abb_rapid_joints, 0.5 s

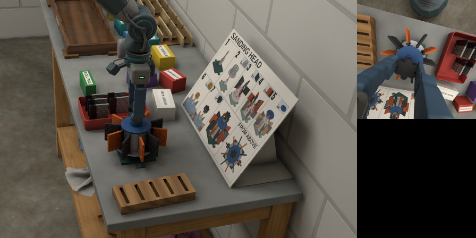R joints 2 46 87 0 48 2, 652 -24 145, -1 0 -100, 8 100 0, 42. Torso joints 281. Camera 291 -1296 993, 30 78 -55, 95 -31 8
MoveAbsJ [2.4,45.9,86.8,0.3,47.8,1.8], vmax, fine, tool0;
g_MoveTo 41.6;
Set_torso [280.6];

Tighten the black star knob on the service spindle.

MoveAbsJ [3.6,47.9,82.6,0.0,49.4,67.8], vmax, fine, tool0;
g_MoveTo 32.3;
